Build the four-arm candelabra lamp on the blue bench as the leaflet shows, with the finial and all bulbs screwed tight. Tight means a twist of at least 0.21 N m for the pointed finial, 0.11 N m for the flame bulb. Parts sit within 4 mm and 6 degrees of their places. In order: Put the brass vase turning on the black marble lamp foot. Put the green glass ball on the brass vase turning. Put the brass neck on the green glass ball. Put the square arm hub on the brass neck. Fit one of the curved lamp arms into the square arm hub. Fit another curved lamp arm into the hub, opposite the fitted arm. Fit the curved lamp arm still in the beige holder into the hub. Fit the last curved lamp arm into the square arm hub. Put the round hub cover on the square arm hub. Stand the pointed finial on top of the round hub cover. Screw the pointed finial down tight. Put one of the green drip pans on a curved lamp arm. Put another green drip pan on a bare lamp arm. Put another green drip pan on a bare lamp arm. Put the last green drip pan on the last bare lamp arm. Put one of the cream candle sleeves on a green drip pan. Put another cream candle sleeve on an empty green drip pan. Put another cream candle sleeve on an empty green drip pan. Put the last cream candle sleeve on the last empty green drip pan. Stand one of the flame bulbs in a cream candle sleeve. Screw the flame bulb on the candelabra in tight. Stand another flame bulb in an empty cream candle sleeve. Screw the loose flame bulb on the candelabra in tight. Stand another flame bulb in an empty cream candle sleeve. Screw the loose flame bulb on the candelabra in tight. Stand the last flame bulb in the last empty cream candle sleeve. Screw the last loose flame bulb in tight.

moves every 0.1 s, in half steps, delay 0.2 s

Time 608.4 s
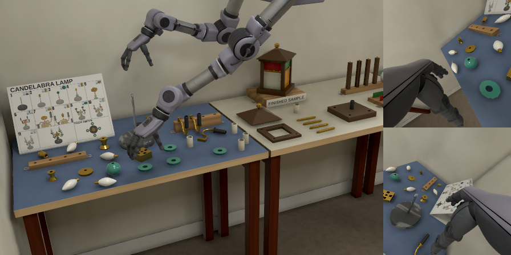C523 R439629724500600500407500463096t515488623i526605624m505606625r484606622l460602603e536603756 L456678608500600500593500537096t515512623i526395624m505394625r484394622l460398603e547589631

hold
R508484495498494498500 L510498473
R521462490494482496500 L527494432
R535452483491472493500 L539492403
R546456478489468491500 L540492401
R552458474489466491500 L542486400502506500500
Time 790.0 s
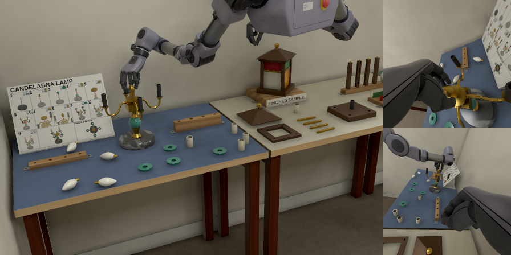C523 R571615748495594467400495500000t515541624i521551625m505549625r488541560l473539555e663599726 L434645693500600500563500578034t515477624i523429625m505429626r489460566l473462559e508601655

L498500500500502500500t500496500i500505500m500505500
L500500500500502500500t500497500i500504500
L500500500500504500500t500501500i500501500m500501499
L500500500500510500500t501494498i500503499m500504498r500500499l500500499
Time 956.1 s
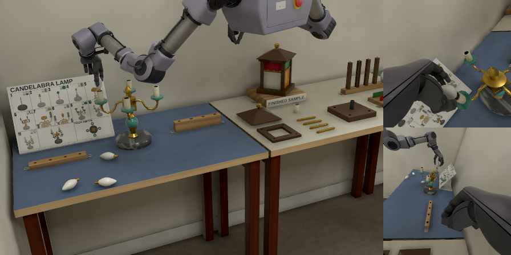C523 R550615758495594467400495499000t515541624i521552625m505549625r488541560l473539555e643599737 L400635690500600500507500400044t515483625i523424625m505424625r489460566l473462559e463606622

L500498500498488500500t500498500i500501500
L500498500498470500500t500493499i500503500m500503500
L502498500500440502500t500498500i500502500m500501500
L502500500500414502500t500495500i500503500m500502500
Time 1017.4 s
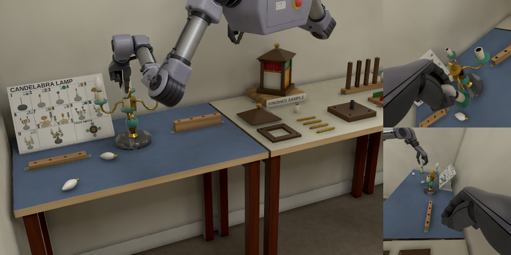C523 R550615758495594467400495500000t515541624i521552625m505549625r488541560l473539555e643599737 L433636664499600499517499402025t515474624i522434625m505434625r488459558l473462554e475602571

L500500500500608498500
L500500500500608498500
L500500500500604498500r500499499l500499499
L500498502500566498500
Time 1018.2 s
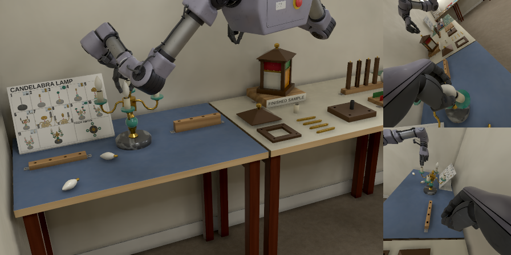C523 R550615758495594467400495499000t515541624i521552625m505549625r488541560l473539555e643599737 L433636663499600500417500444025t515474624i522434625m505434625r488457555l472460551e465606596

hold
Lt500492498i500502499m500504499
L498500502500498500500t500501500i500501500m500501500
L498500502500494500500i500499500m500499500
L498500500500482500500
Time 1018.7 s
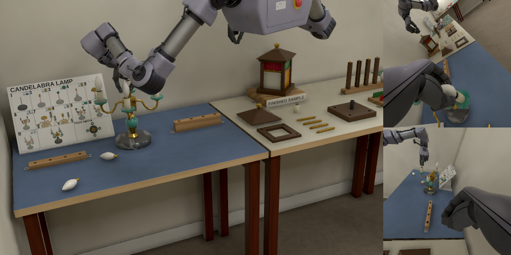C523 R550615758495594467400495499000t515541624i521552625m505549625r488541560l473539555e643599737 L433636663500600500417500444026t516475624i522434625m505434625r488457555l472460551e465606596

L498502500500448500500t499500500i500499500m500499500
L500502500500412500500t500501500i500499500m500498500
L502500500500394500500t500504500i500496500m500496500
L502500500502390500500i500495500
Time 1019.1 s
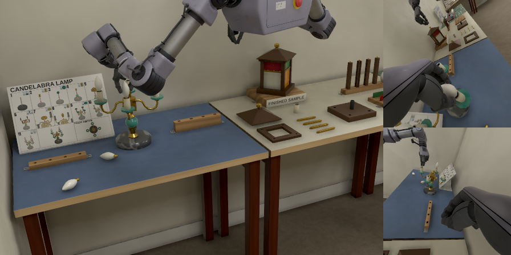C523 R550615758495594467400495499000t515541624i521552625m505549625r488541560l473539555e643599737 L433636663500600499442499418030t515477624i522432625m505432625r488457555l472460551e466603585

L500500502504390502500t500502500
L502500502502390502500m500498500r500502504l500501504
L502500504502390502500m500498500r500501505l501502505
L500500504502390502500r500500507l501502506
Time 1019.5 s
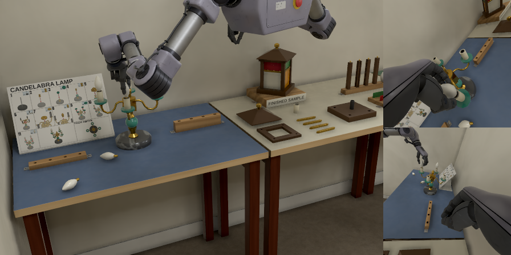C523 R550615758495594467400495500000t515541624i521552625m505549625r488541560l473539555e643599737 L433636663500600499518499402037t515480624i523427625m505428625r488458556l472460552e476603571

L498500500500388502500r500501506l500501504
L498500500500386502500r500501505l500500503
L500500500498386500500l500500502
L502500500498396500500r500501502
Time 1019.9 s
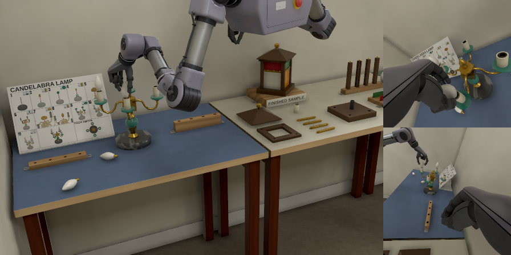C523 R550615758495594467400495499000t515541624i521552625m505549625r488541560l473539555e643599737 L432636664500600501583501444038t515479624i523427625m505427625r489459564l473462558e500623594

L502498502496434502500l500500501
L502500502496474502500
hold
hold
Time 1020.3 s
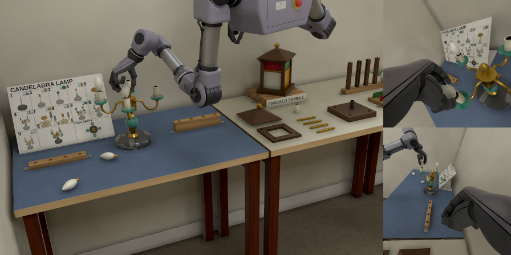C523 R550615758495594467400495499000t515541624i521552625m505549625r488541560l473539555e643599737 L432636664499600501599501490038t515479624i523427625m505427625r489460566l473462559e512627616

Lt500498500i500501500m500502500
L500500498t500495500i500504500m500505500
L500500498500502498500m500505500
Lt500496500i500504500m500505500
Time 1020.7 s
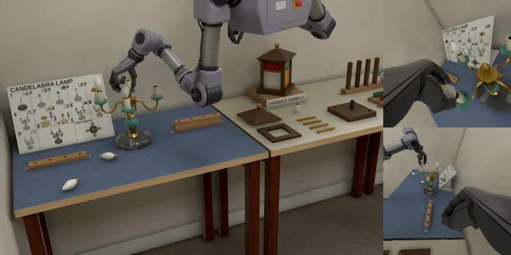C523 R550615758495594467400495499000t515541624i521552625m505549625r488541560l473539555e643599737 L432636664499600500600501490034t515478624i523428625m505429625r489460566l473462559e512627617

L500500500500504500500t500501500i500504500m500504500
L500500500500506500500t500497499i500501500m500501499
L500500500500514500500t500491498i500502499m500503498r500499498l500500498
L500500500500528500500t501484496i500505498m500506497r500500497
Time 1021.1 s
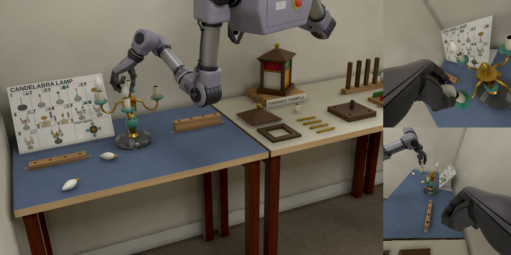C523 R550615758495594467400495499000t515541624i521552625m505549625r488541560l473539555e643599737 L433636664500600500599500487029t515476624i522433625m505433626r489460566l473462559e512627615

L500500500500560500500r500500497l500500497
L500500500500588500500i500505499m500507498r500500497
L500500500500604500500r500500497l500500498
L502500500502606500500r500500497l500500498
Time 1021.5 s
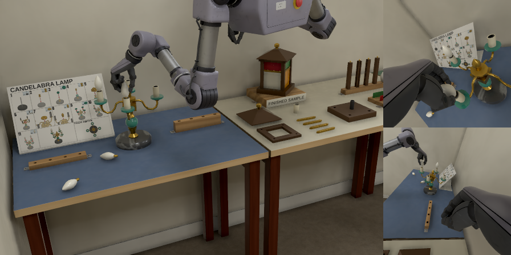C523 R550615758495594467400495499000t515541624i521552625m505549625r488541560l473539555e643599737 L433636664500600499586500449025t516473624i522433624m505433625r489460563l473462557e503625599

L504500500502606498500r500500497l500500498
L504500500502606498500
L502500500502608498500r500499497l500499498
L502500500502606498500
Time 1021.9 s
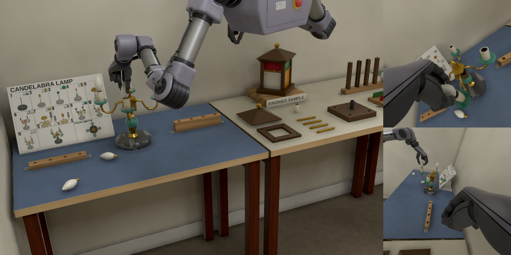C523 R550615758495594467400495499000t515541624i521552625m505549625r488541560l473539555e643599737 L433636663499600499527499404025t516474624i522433624m505433625r489460559l473462554e479606573

L500500500502608498500
L500500500502608498500r500499499l500499498
L502500500500608498500
L502498500500602498500
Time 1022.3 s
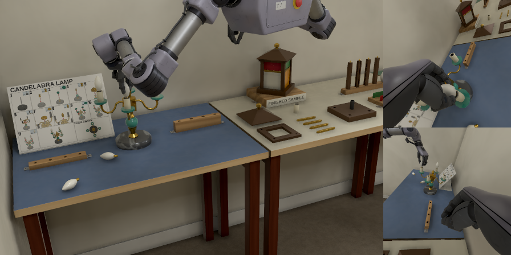C523 R550615758495594467400495499000t515541624i521552625m505549625r488541560l473539555e643599737 L433636663499600500453499412025t516474624i522433625m505433625r488459557l473461552e467601579

L502498502500566498500t500486497r500499499l500499499
L502498502498526498500
hold
L500500502
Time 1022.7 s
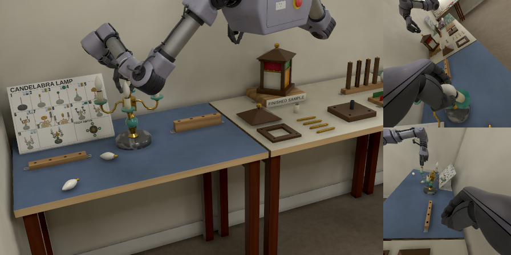C523 R550615758495594467400495499000t515541624i521552625m505549625r488541560l473539555e643599737 L433636663499600500417500444025t516473624i522433625m505433625r488457556l472460551e465606596

Lt500490497i500504499m500505498
L498500500t500497500i500501500m500502500
L494500500500498500500t500501500i500499500m500499500
L494500502500492500500
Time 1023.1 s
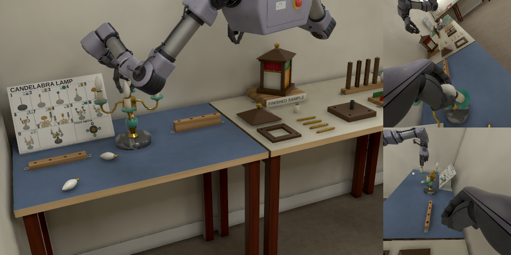C523 R550615758495594467400495499000t515541624i521552625m505549625r488541560l473539555e643599737 L433636663500600500417500444026t516474624i522433625m505433625r488457556l472460551e465606597

L498500502500482500500t500501500i500499500m500499500
L500500500500448500500t500501500m500499500
L500502500500412500500t500503500i500497500m500497500
L500502498500394500500t500504500i500496500m500496500
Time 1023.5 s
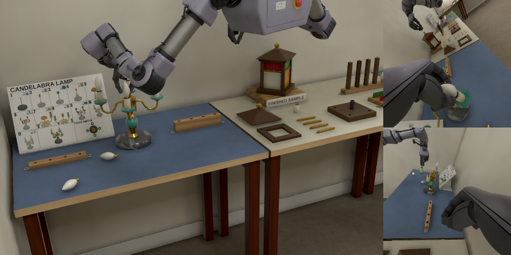C523 R550615758495594467400495500000t515541624i521552625m505549625r488541560l473539555e643599737 L433636664500600499428499430030t516476624i522431625m505431625r488457556l472460551e465605591

L500500500502390502500t500503500
L502498502502388502500m500498500r500501502l500501502
L504500504504390502500r500501505l501502505
L502500504504392502500m500499500r500501506l501503506
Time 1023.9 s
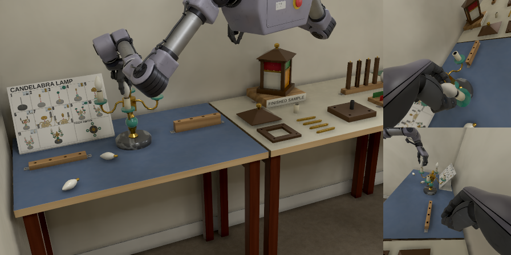C523 R550615758495594467400495500000t515541624i521552625m505549625r488541560l473539555e643599737 L432636663500600498499498400037t516479624i523427625m505427625r488458556l472460551e472600572

L500500502502390502500t499501500r500501505l500502505
L498500502500388502500r500501505l500500504
L500500502500388502500r500501504
L500500500498388500500l500500502
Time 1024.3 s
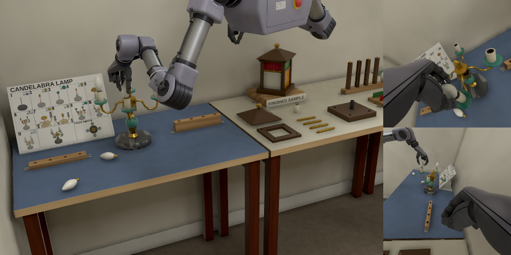C523 R550615758495594467400495499000t515541624i521552625m505549625r488541560l473539555e643599737 L432636664500600501577501436038t515480624i523427625m505427625r489459564l473462558e494619586

L502500500498396500500i500499500
L502500502496432500500r500500501
L502500500
hold
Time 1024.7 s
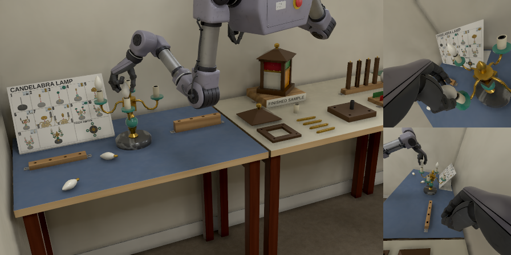C523 R551615759495594468400495499000t515541624i521552625m505549625r488541560l473539555e643599737 L433636664500600501599500488038t515480624i523427625m505427625r489460566l473463560e512627615

hold
Lt500498500i500501500m500502500
L502500500t500495500i500504500m500505500
hold
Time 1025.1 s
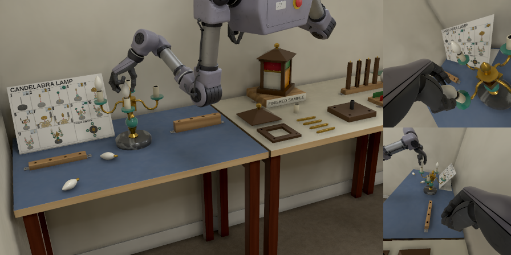C523 R550615758495594467400495499000t515541624i521552625m505549625r488541560l473539555e643599737 L432636664500600500599500490038t515480624i523426625m505427625r489460566l473463560e512627616

L502500500500502500500t500495500i500504500m500505500
L500500500500504500500t500501500i500504500m500504500
L498500500500506500500
L500500500500514500500t500497499i500499500m500501499
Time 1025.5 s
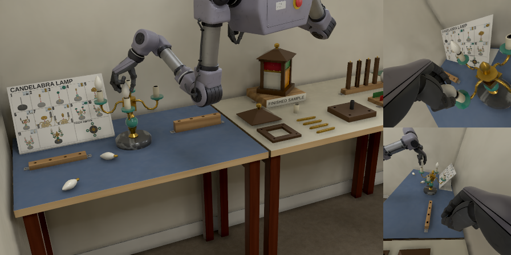C523 R550615758495594467400495499000t515541624i521552625m505549625r488541560l473539555e643599737 L433636664500600500599500488029t515476625i522431625m505432625r489460566l473463560e512627616

L500500500500528500500t501491499i500501500m500503499r500500498l500500499
L500500500500560500500r500500497l500500497
L500500500502590500500
L500500498502604500500t500492498i500502499m500504498r500500497
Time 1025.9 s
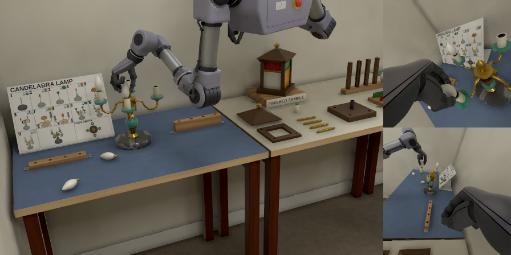C523 R551615758495594467400495499000t515541624i521552625m505549625r488541560l473539555e643599737 L433636664500600499594500467027t515475624i522433625m505433625r489460564l473463558e508626608

L502500500502606500500t500490497m500505498r500500497l500500498
L504500500500610498500t499489497i500503499m500506498l500500498
L504500500502606498500t500487497i500504499r500500497l500500498
L502500500502606498500t500487497i500505499m500508498l500500498
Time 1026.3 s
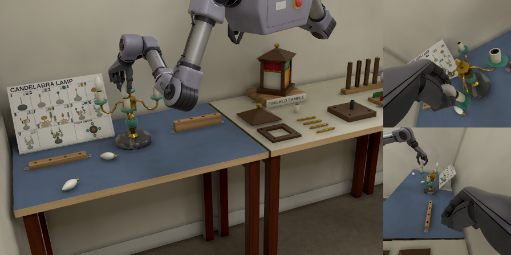C523 R550615758495594467400495499000t515541624i521552625m505549625r488541560l473539555e643599737 L433636664499600499545499411026t515474624i522433625m505433625r489460561l473463555e485612577

L500500498502606498500t501486496m500508497r500499497l500499498
L500500498502608498500l500499498
L500500498502608496500r500499498l500499498
L500500500500608498500
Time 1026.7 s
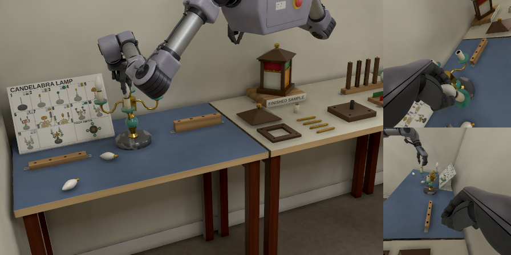C523 R550615758495594467400495499000t515541624i521552625m505549625r488541560l473539555e643599737 L433636663499600500461499408025t515473624i522433625m505433625r488459558l473462553e469600575

L500498500500600498500
L500498502500566498500r500499499l500499499
L500498502498526498500
hold
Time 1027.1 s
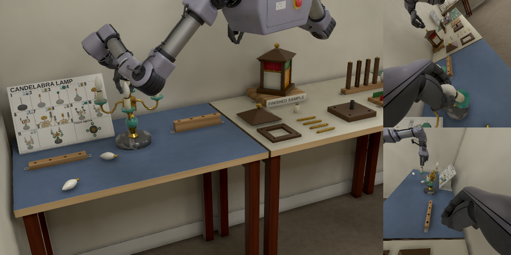C523 R550615758495594467400495499000t515541624i521552625m505549625r488541560l473539555e643599737 L433636663500600501418500442025t515473624i522433625m505433625r488458557l473461552e465605595

Lt500489498m500507498l500499500
Lt499491498i500502499m500506498
hold
Lt500495499i500501500m500503499
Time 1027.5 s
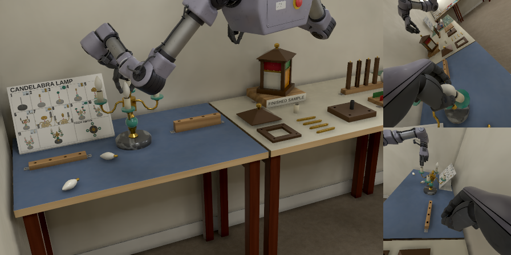C523 R550615758495594467400495499000t515541624i521552625m505549625r488541560l473539555e643599737 L433636663500600500417500444026t515474624i522433625m505433625r488457556l472460551e465606596

L498500502t501500500i500501500m500501500
L498500502500496500500i500500501m500499500
L498500500500490500500t500501500i500499500
L498500500500466500500m500499500
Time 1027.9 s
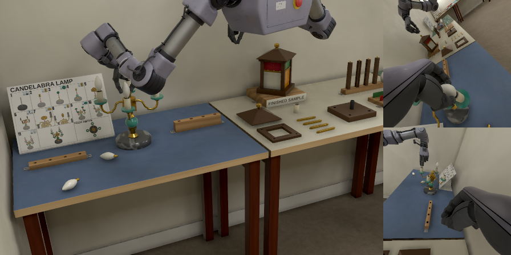C523 R550615758495594467400495499000t515541624i521552625m505549625r488541560l473539555e643599737 L433636663500600500418500443028t516475624i522432625m505433625r488457556l472460551e465606597

L500502500500428502500t499501500i500499500m500499500
L500502500500400502500t500504500i500496500m500496500
L502500500502392500500
L500500502504390500500t500502500m500498500
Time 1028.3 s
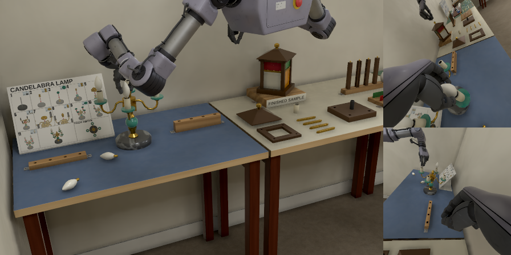C523 R550615758495594467400495499000t515541624i521552625m505549625r488541560l473539555e643599737 L433636663499600498450498413031t515476624i523430625m505430625r488457556l472460551e467602582

L502500502502388500500t500501500m500498500r500501504l500502503
L502500504502388502500r500502506l500501504
L500498504502390502500r500503507l500501504
L500500502502388502500r500501505l500501505
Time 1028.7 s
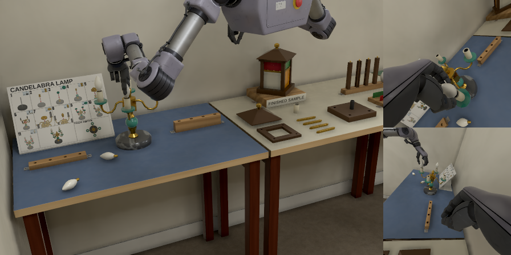C523 R550615758495594467400495500000t515541624i521552625m505549625r488541560l473539555e643599737 L433636664501600500537499407037t515479624i523427625m505427625r489459561l473461554e479606572

L500500500500390502500i500499500r500500504
L500500500498388502500l500501503
L500500500498388500500
L502500502498412500500r500500501l500500501
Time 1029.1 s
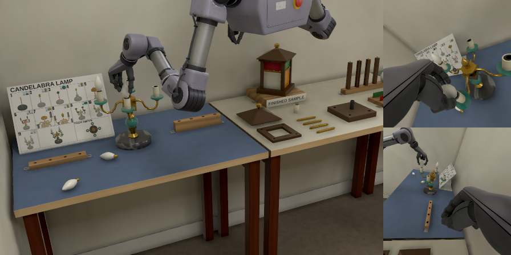C523 R550615758495594467400495499000t515541624i521552625m505549625r488541560l473539555e643599737 L432636664500600501588500452037t515479624i523427625m505427625r489460565l473462558e504625599

L502500500496456502500
hold
hold
hold
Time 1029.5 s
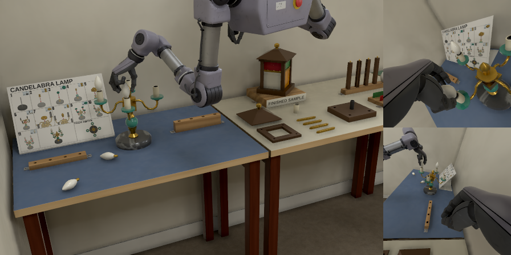C523 R550615758495594467400495499000t515541624i521552625m505549625r488541560l473539555e643599737 L433636664500600501600500490038t515479624i523426625m505427625r489460566l473462559e513627616

Lt500497500i500502500m500503500
Lt500495500i499506500m500505500
L500500500500502500500i499509500m500505500
Lt499501500i500504500m500505500
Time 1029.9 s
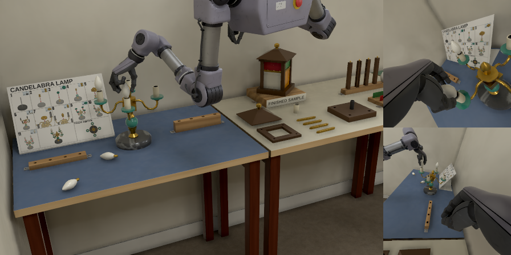C523 R550615758495594467400495499000t515541624i521552625m505549625r488541560l473539555e643599737 L433636664499600500600501490033t516477624i523429625m505429625r489460566l473462559e513627616

L500500500500504500500i500504500m500505500
L500500500500506500500t500493499i500502500m500503499r500500499
L500500500500514500500t501484496i500506498m500505497r500500497l500500497
L500500500500528500500t502477494i499508497m500508496
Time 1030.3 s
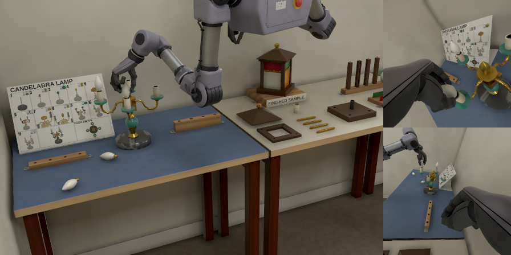C523 R550615758495594467400495499000t515541624i521552625m505549625r488541560l473539555e643599737 L433636664499600500599501486027t515476624i522434625m505434625r489460566l473462559e512627615

L500500500500554500500t502480494i499509497r500500497
L500500500500578500500t502480495i499510498m500509497r500500497l500500498
L500500500500592500500l500500498
L502500500500594498500i499510497r500500497l500500498
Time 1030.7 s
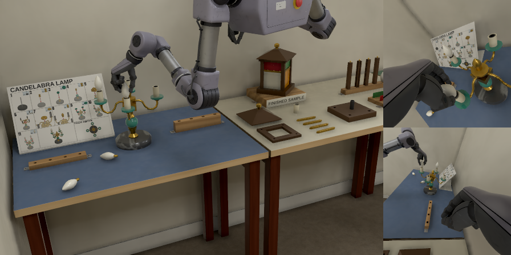C523 R550615758495594467400495499000t515541624i521552625m505549625r488541560l473539555e643599737 L433636664499600500588501453025t515474624i522434625m505434624r489460562l473462556e505625601

L502500500500594498500t501480494r500499497l500499498
L502500500502596498500
L502500498502596498500r500499497l500499498
L502500498502592498500
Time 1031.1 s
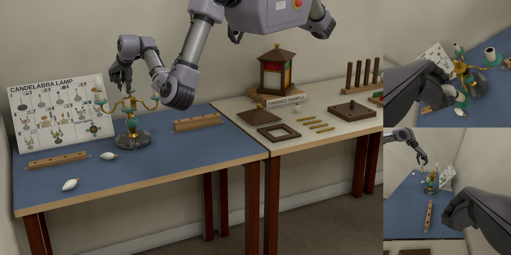C523 R550615758495594467400495499000t515541624i521552625m505549625r488541560l473539555e643599737 L433636664499600499539499408025t515474624i522435625m505434625r488459558l473461554e483610575

L502500500502568498500
L500498500502542498500r500499499l500499498
L502500500502520498500
hold
